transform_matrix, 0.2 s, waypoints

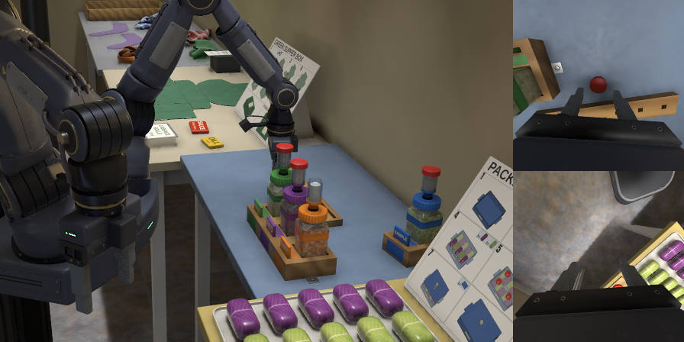R 353 -502 237, 0 0 -100, 24 97 0, 76. L 408 336 59, 0 0 -100, -31 95 0, 54. Base. Camera 727 -1217 742, -22 90 -39, 97 25 3
right matrix: -0.972 0.236 0.000 0.353 0.236 0.972 0.001 -0.502 0.000 0.001 -1.000 0.237; gripper: 0.076
left matrix: -0.952 -0.307 -0.002 0.408 -0.307 0.952 -0.001 0.336 0.003 0.000 -1.000 0.059; gripper: 0.054
base: 0.000 0.000 0.000

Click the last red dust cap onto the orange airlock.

right matrix: -0.972 0.236 0.000 0.353 0.236 0.972 0.001 -0.502 0.001 0.001 -1.000 0.237
left matrix: -0.951 -0.308 0.004 0.409 -0.308 0.951 0.001 0.337 -0.004 -0.001 -1.000 0.044
